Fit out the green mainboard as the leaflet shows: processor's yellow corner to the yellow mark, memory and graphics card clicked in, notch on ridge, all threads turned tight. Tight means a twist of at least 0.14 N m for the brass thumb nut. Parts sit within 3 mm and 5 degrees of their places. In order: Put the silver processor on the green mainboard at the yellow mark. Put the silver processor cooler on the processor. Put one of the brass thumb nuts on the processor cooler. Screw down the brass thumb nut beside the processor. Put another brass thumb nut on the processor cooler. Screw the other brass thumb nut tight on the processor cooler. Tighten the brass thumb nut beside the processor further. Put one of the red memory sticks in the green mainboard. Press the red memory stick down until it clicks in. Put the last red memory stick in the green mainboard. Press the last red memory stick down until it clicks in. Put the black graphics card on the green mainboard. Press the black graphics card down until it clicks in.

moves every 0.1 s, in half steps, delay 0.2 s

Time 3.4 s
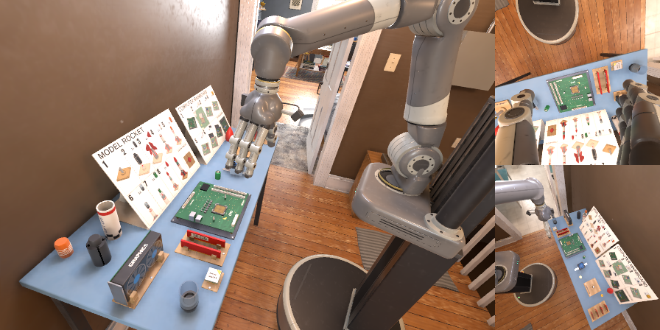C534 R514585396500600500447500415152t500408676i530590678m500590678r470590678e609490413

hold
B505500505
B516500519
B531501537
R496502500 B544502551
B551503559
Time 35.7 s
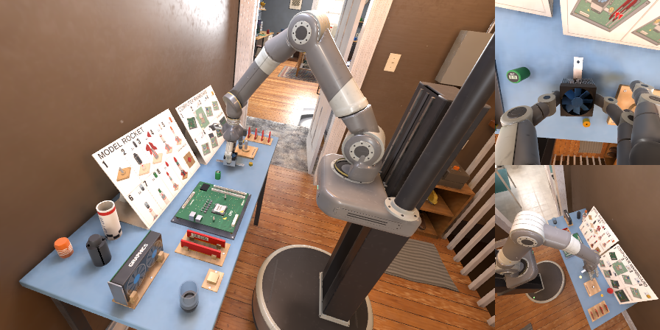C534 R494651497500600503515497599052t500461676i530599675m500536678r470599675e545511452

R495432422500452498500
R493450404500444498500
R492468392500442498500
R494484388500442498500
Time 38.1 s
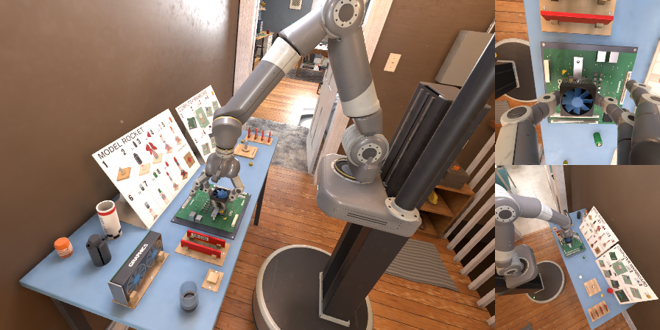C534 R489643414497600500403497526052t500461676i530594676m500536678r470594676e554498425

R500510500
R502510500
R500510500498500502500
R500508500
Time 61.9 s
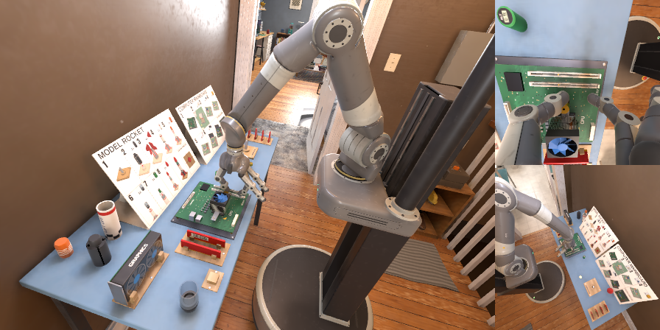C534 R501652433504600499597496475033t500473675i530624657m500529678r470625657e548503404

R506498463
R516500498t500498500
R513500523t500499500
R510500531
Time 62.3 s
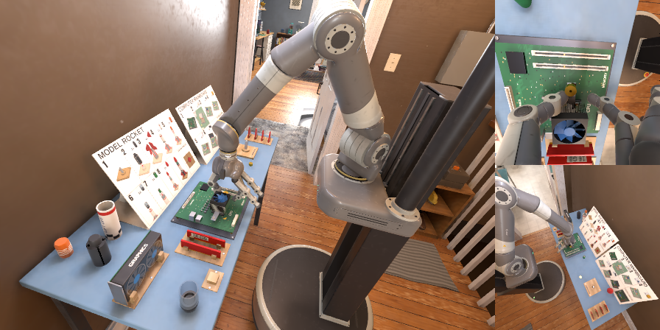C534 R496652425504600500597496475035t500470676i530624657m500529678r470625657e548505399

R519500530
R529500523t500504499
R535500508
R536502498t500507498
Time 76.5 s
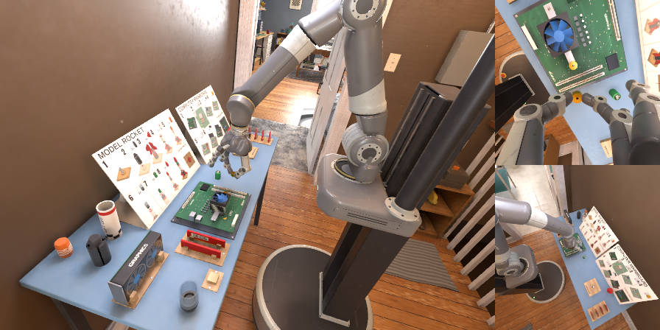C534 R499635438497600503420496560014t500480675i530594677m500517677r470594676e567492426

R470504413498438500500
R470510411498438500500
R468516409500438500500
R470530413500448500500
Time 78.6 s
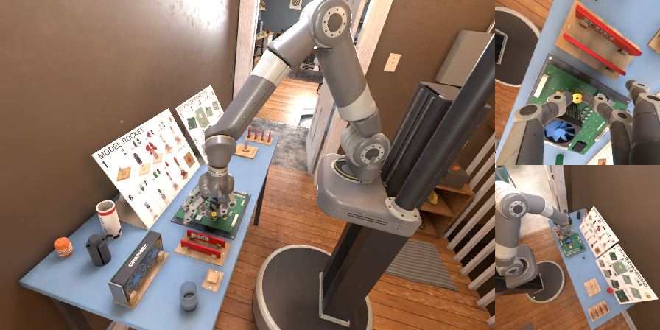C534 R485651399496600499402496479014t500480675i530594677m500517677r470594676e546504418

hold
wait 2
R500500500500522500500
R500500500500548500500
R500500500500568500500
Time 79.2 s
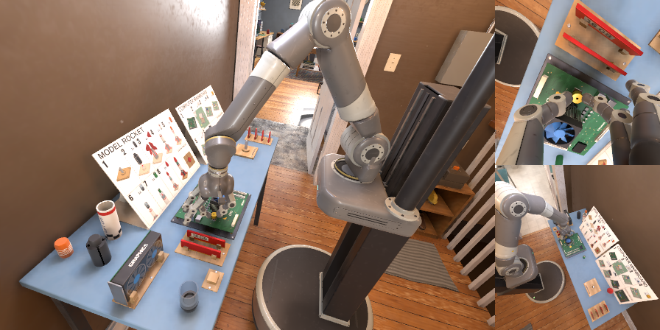C534 R485651399496600499402496479014t500480675i530594677m500517677r470594676e545504418

R500500500500582500500
R500500500500584500500
R500500500500576500500
R500500500500556500500
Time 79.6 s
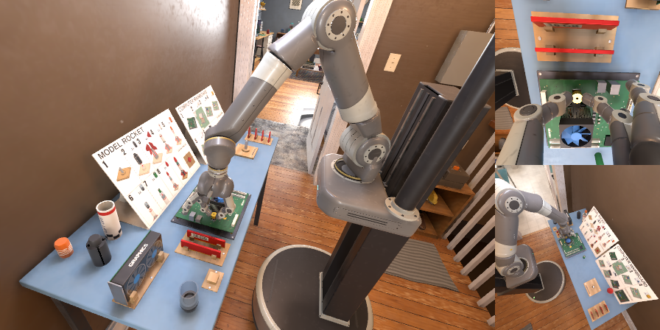C534 R485651399497600501406496535014t500480675i530594677m500517677r470594676e546504412

R500500498502534500500
R500500500502516500500
R500500500
hold
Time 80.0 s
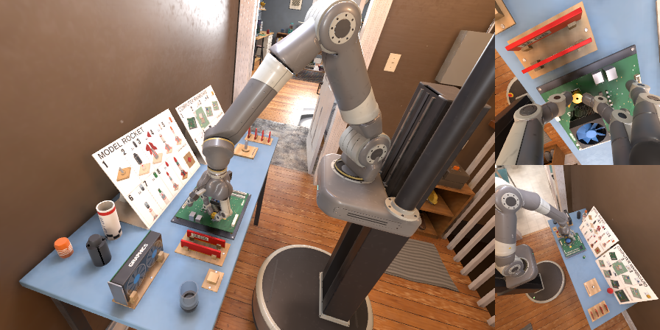C534 R486651399497600503426496567014t500480675i530594677m500517677r470594676e547504407

hold
Rt500505498m500492497
Rt500499500m500499500
Rt500498500m500501500
Rt500497500m500503500
Rt500497500m500504500
Rt500492500i500509496m500508500r500509496
Rt500493500i500517491m500508500r500519490
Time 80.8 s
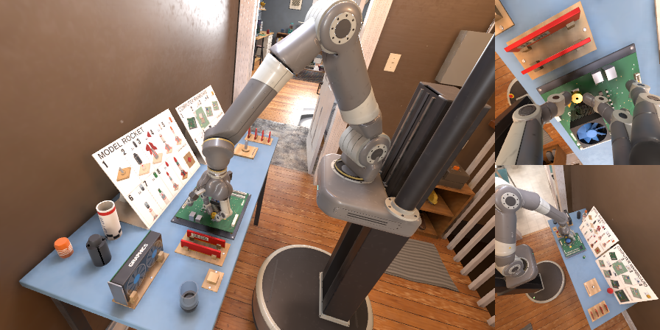C534 R486651399497600503426496567018t500478675i530594677m500519678r470594676e547504406

Ri500518489r500520489
Ri500515490r500517488
Ri500513490m500501501r500513490
Ri500512491r500510492
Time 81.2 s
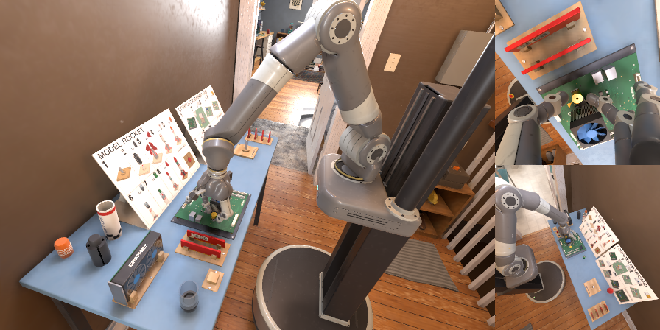C534 R485651399497600503426496567032t500471675i530605671m500526677r470606671e547504406

hold
R500500500500490500500i500505496r500503497
R500502500500468500500
R500502502500448502500
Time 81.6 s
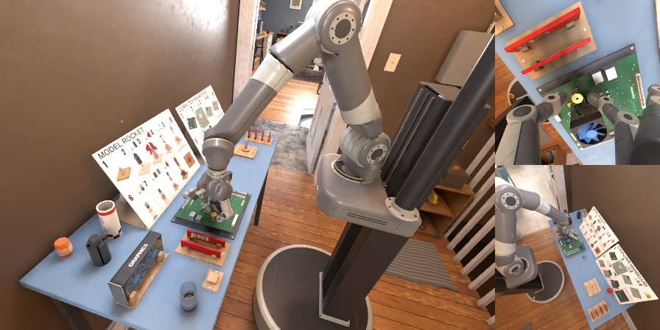C534 R486651399497600503426496567035t500470675i530622660m500528678r470623659e547504406

R500500502498434500500
R495500492500444500500
R488502479500474500500
R487502475
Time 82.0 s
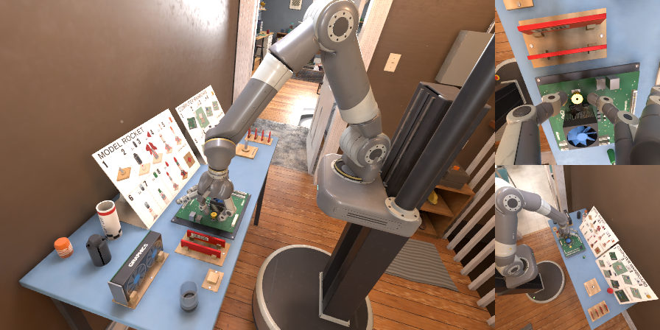C534 R485652399496600502410495543035t500470675i530625657m500528678r470624657e546504411

R492500487
hold
hold
R504500534
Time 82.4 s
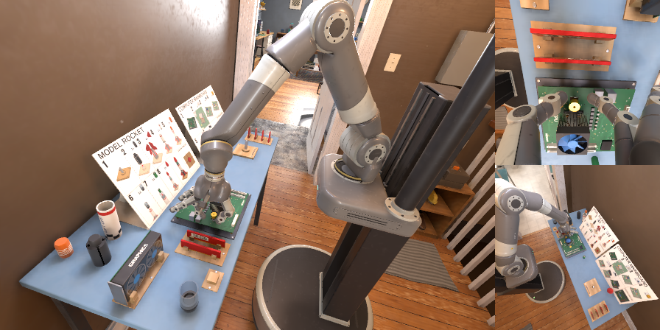C534 R483652395496600501403496525035t500470675i530625657m500528678r470624657e545505410

R505500560
R496500541
R486500502t500500501
R487500477
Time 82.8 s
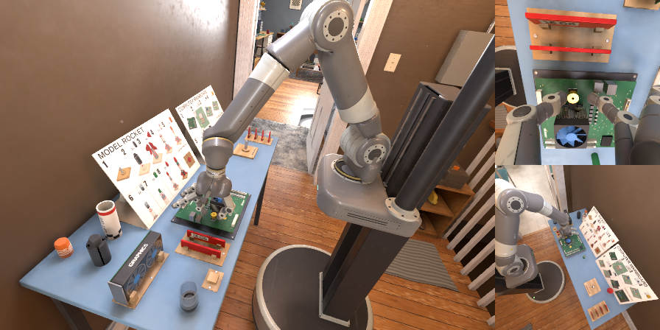C534 R484652402496600501403496526035t500470675i530625657m500528678r470624657e545504413

R489500471t500501500
R481500472
R471500479t500505499
R465500492t500507499
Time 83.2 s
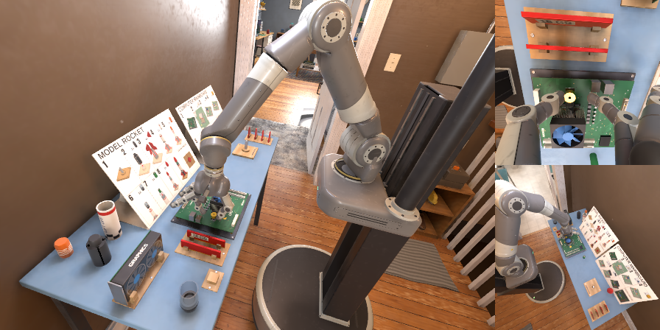C534 R482652400496600501403496526039t500466677i530625657m500528678r470624657e544505412

R464500504t500508498
R478500498t500510498
R497500488t500510498m500502500
R529500491t500507498m500505501
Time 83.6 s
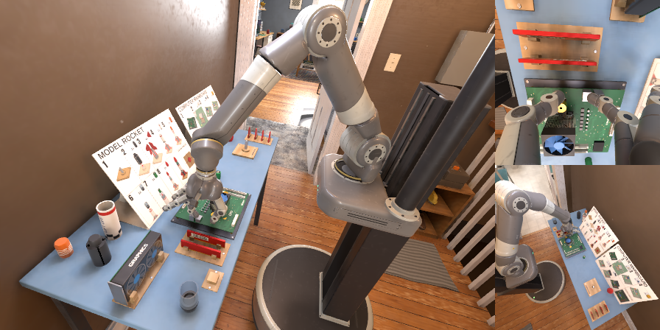C534 R476652396497600501404496526039t500465677i530625657m500526678r470624657e541508411

R555500506t500499500
R546498537m500501500
R519498558t500496501
R494502537t500497501
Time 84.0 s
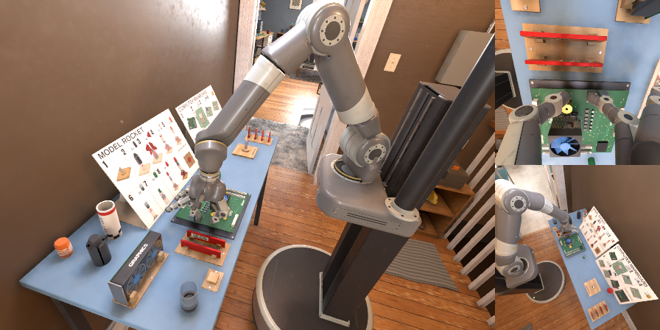C534 R480652395496600501404496526031t500474675i530625657m500528678r470624657e544506410

R484500502
R487500477
R490500469t500501500
R481500470
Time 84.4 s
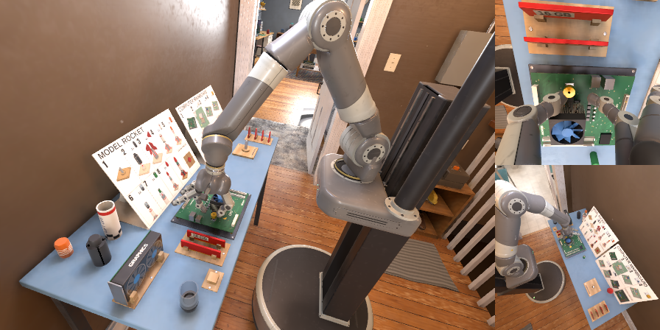C534 R483652403496600501403496526037t500468676i530625657m500528678r470624657e545505414

R471500477t500505499
R465500492t500507498
R464500504t500508498
R476500499t500509498
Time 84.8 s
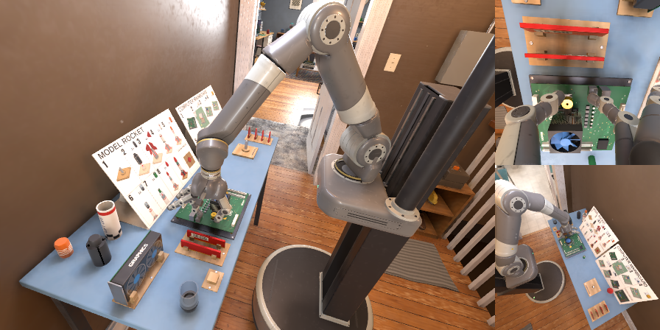C534 R480652398496600501403496526041t500464677i530625657m500528678r470624657e543506411

R495500489t500510498
R529500493m500504501
R557500504t500501500m500504501
R546498535t500497501m500501501
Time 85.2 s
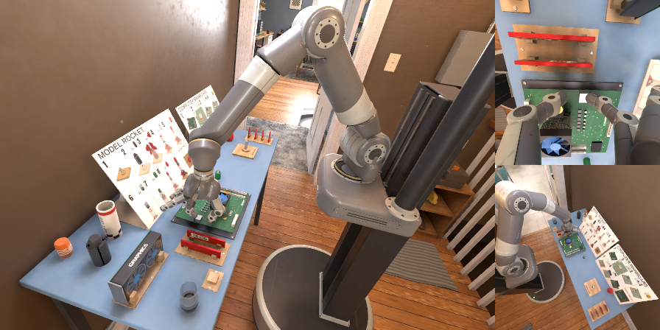C534 R475652396496600501404496526032t500471675i530625657m500526677r470624657e541508410

R521500558t500495501
R494502539
R482500502
R487498477
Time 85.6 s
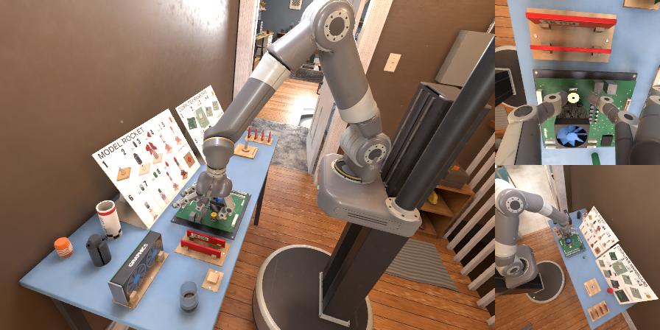C534 R484652402496600501404495526035t500470676i530625657m500529678r470624657e545504413

R490500469
R481500470t500504499
R471500479t500505499
R465500494t500507499
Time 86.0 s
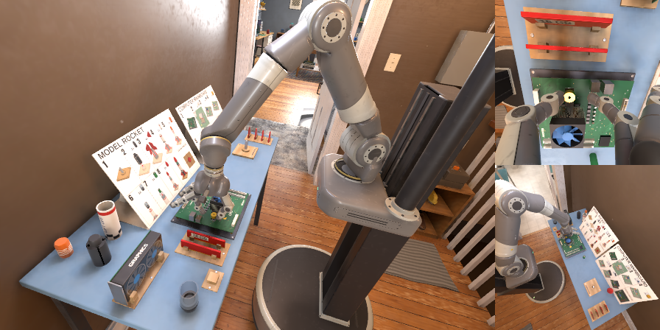C534 R482652400496600501403496526040t500465677i530625657m500529679r470624657e544505412

R464498504t500508498
R476500499t500510498
R495500489t500510498m500502500
R529500491t500507499
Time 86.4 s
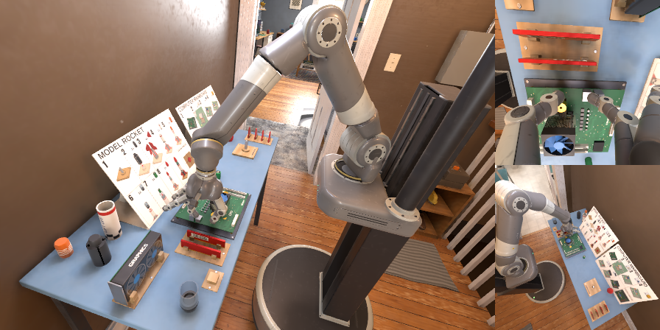C534 R477652396496600501403496526042t500464677i530625657m500529679r470624657e541508411

R555502504t500501500m500504500
R546500535t500497501m500501500
R521498558t500495501
R494500539
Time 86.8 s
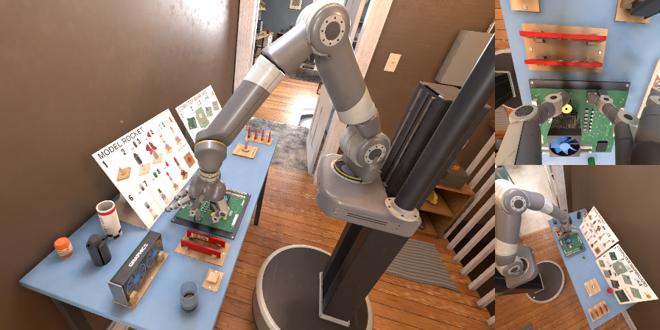C534 R479652395496600501404496526031t500474675i530625657m500528678r470624657e544506410

R482500504
R487500477
R490500469e493506493
R481500470t500504499
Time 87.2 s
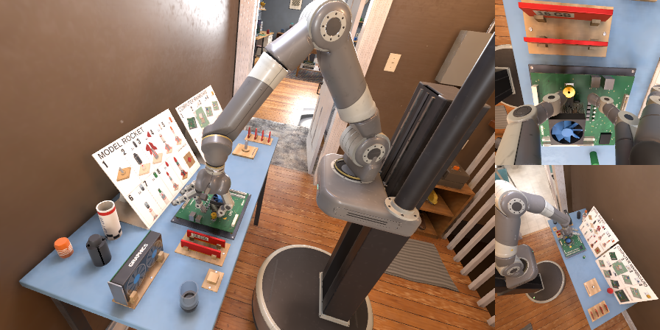C534 R482652403496600501404496526038t500468676i530625657m500529678r470624657e544505414

R472500481t500505499
R465500492t500507499
R464500502t500508498
R476500499t500510498
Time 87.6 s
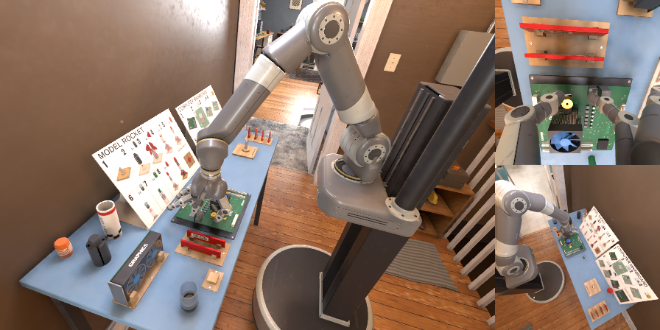C534 R480652397497600501403496526042t500464677i530625657m500529678r470624657e543507412

R495500489t500510498
R529500491m500504501
R555500504t500501500m500504501
R546498535t500497501m500501501
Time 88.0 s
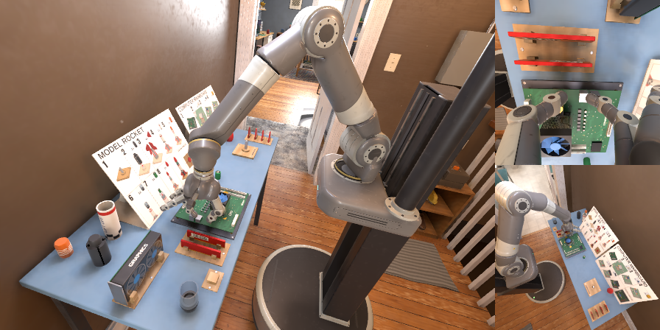C534 R475652396496600501404496526032t500470676i530625657m500525677r470624657e541508411

R521500558t500496501
R494502539t500497501m500499500
R482500504t500498500
R487500477t500499500
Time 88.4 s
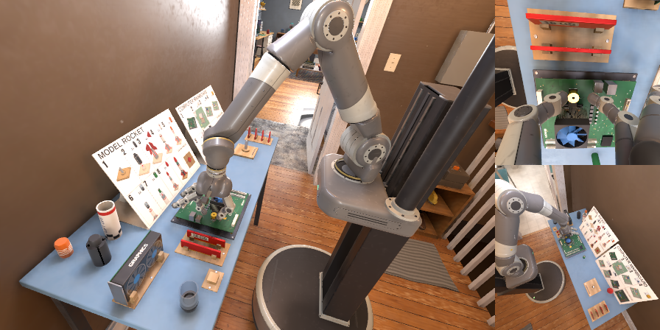C534 R484652402496600501404495526036t500470676i530625657m500529679r470624657e545504414

R490500469
R481500470t500504499
R471500477t500505499
R465500494t500507499
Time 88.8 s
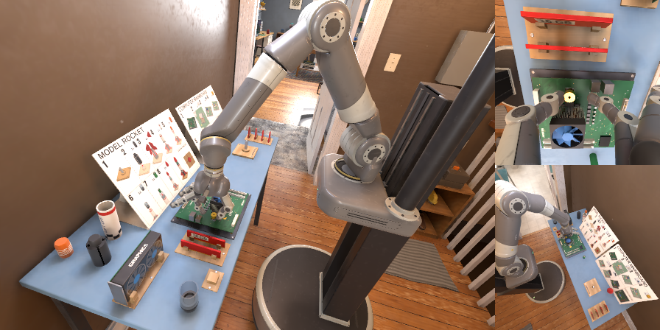C534 R482652400496600501403496526040t500465677i530625657m500528678r470624657e544505413

R464498504t500508498
R476498499t500510498
R495500489t500510497m500502500
R529500491t500507498m500504501
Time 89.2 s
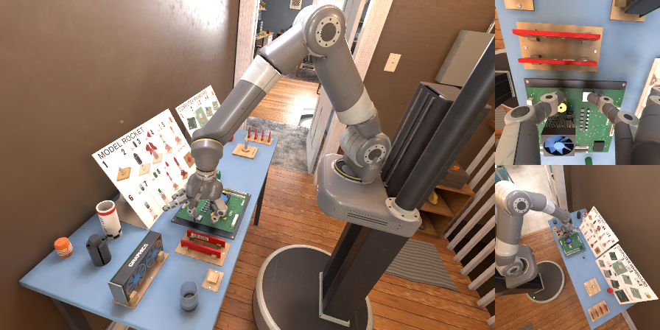C534 R476652396496600501404496526039t500464677i530625657m500527678r470624657e541508411

R555502504t500501500m500504501
R546500535t500497501m500501500
R521500560t500495502
R505500546
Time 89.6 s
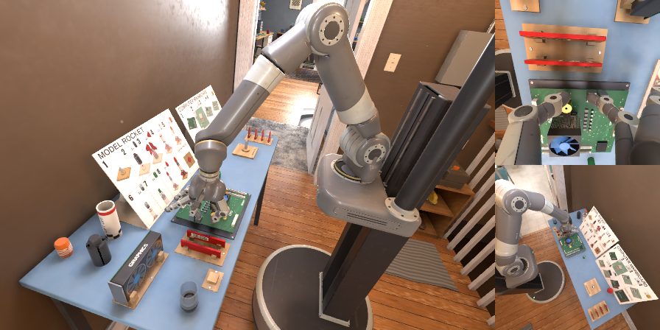C534 R481652396496600501403496526032t500474674i530625657m500529678r470624657e544506411

hold
hold
hold
R489500495
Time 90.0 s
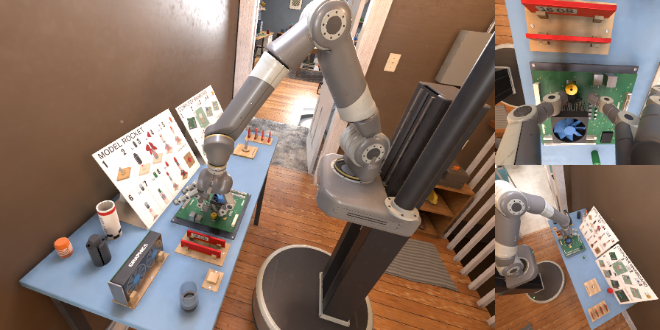C534 R484652404496600501404496526036t500469676i530625657m500529678r470624657e545504415

R483500488
R485500477
R489500471t500502499
R481500470
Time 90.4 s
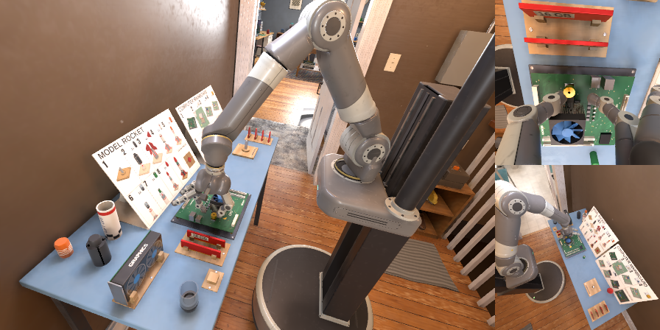C534 R483652403496600501403496526037t500469676i530625657m500529678r470624657e544505414

R471500477t500506498
R465500494t500508498
R464500504t500509498
R476500499t500510498
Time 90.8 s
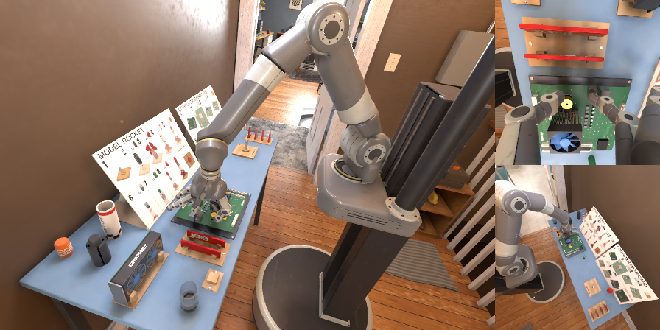C534 R479652397497600501403496526041t500464677i530625657m500529678r470624657e542507411

R497500490t500510498m500502501
R531500491m500504502
R557500504t500499501m500504502
R546500537t500496501m500501501
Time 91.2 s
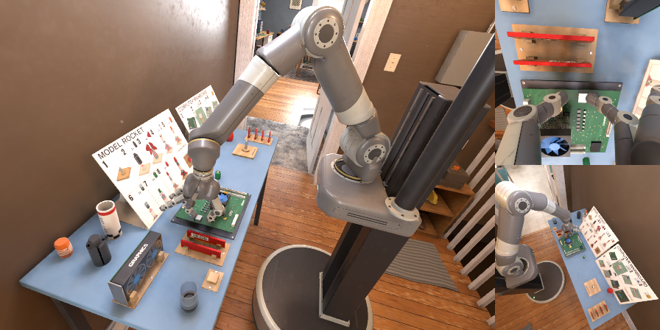C534 R475652396496600501404496526031t500472675i530625657m500526677r470624657e541508411

R519500558t500495501
R494500537m500499499
R482500504
R488500479
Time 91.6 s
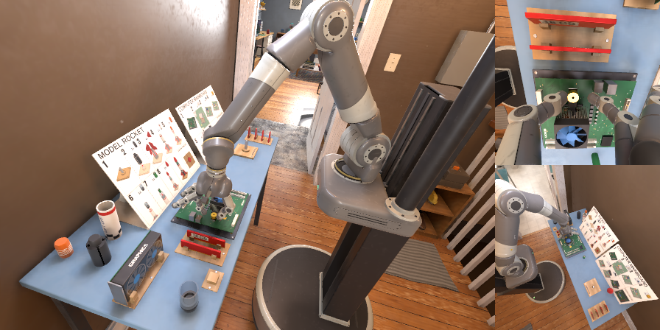C534 R484652402496600501403495526036t500470676i530625657m500529679r470624657e545504414

R488500469
R481500470t500504499
R471500477t500506499
R465500492t500508499
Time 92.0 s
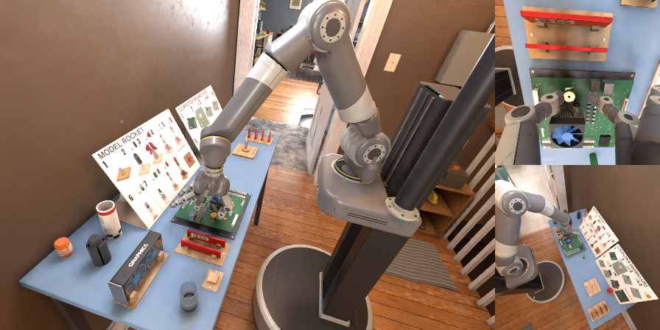C534 R482652401496600501403496526040t500465677i530625657m500528678r470624657e544505413

R462498504t500509498
R476500499t500510498
R497500488t500510498m500502501
R529500491
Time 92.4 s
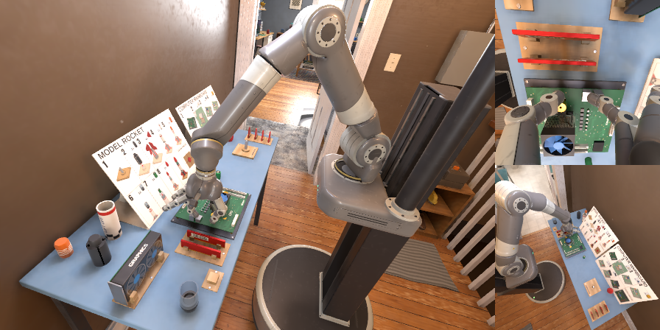C534 R476652396497600501404496526039t500465677i530625657m500527677r470624657e541508411

R555502504t500499500m500503501
R546500535t500497501
R521498558t500496501
R494500539t500497501m500499500
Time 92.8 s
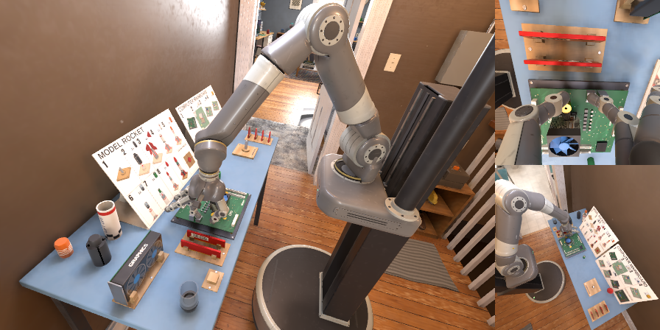C534 R481652396496600501403496526032t500473675i530625657m500528678r470624657e544506411

R482500504
R488500479
R488500469t500502499
R480500468
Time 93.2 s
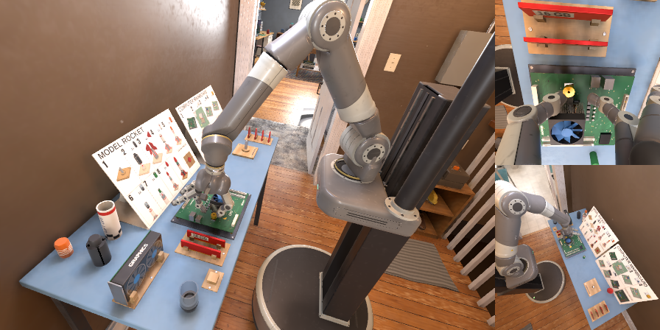C534 R483652403496600501404496526037t500469676i530625657m500529678r470624657e544505414

R471500477t500506498m500501500
R465500494t500508498
R464500504t500509498
R476500499t500511498
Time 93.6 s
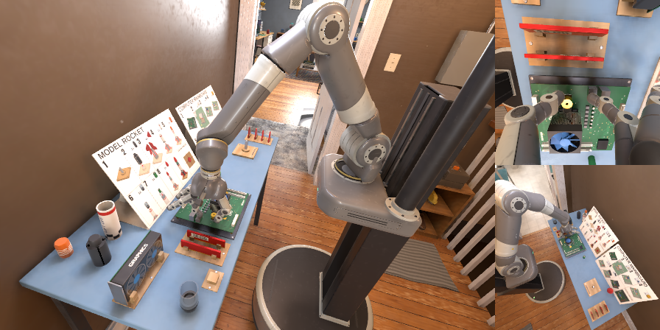C534 R480652398497600501403496526041t500464677i530625657m500528678r470624657e543507411

R493500489t500511498
R527500491
R555500504t500500501m500504501
R546498535t500497501
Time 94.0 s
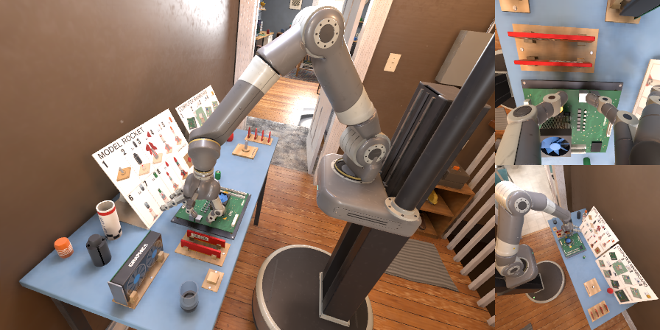C534 R475652396496600501404496526032t500470675i530625657m500525677r470624657e541508410

R521500558t500495501m500501500
R494502541t500497500m500499500
R482500504t500498500m500499500
R485500477t500499500
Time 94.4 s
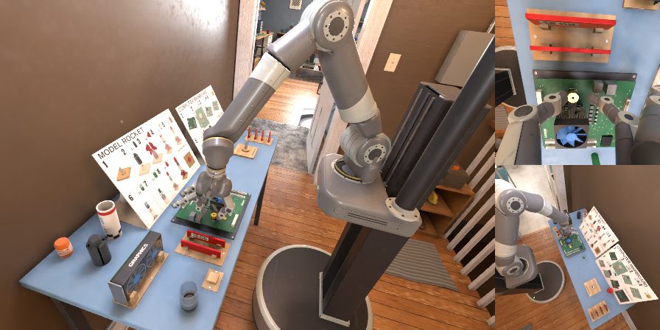C534 R484652402496600501403495526036t500470676i530625657m500529678r470624657e545504413

R488500469t500502500
R481500470t500505499
R471500477t500507499
R465498494t500508498
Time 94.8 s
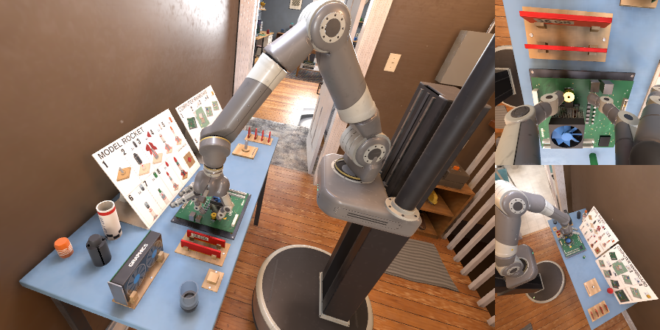C534 R482652400496600501403496526041t500464677i530625657m500528678r470624657e544506413

R464498504t500509498
R476500499t500510498
R495500489t500510498
R529500491t500507498m500504501
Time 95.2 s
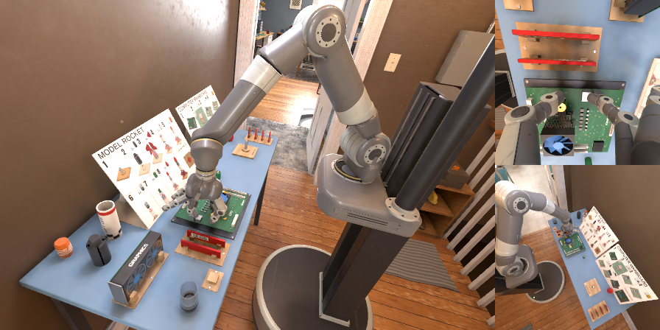C534 R476652396496600501404496526039t500465677i530625657m500527677r470624657e541508411

R555502504t500499500m500504501
R546500537t500496501m500502501
R521500558
R494500539t500497501m500499500
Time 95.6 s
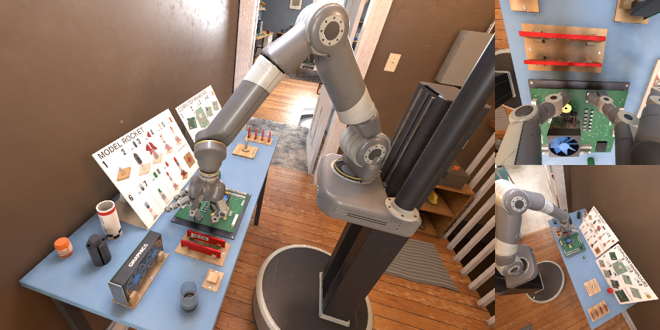C534 R481652396496600501403496526031t500474674i530625657m500528678r470624657e544506410

R482500504m500499500
R486500479
R488500469
R481500470t500504499
